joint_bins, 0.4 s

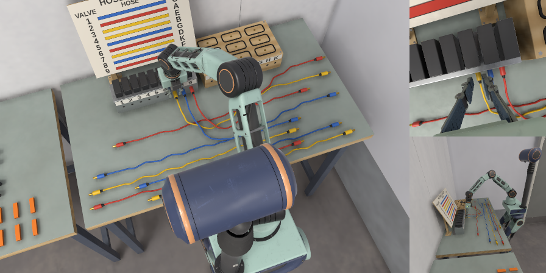R joints 8 44 28 89 -30 44 31, 627 106 79, 19 1 -98, 2 -100 0, 26. Torso joints 381. Base. Camera -208 216 1295, 44 -12 -89, -32 -95 -3

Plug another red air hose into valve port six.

134 121 160 133 127 141 73 47 128 128 128 128
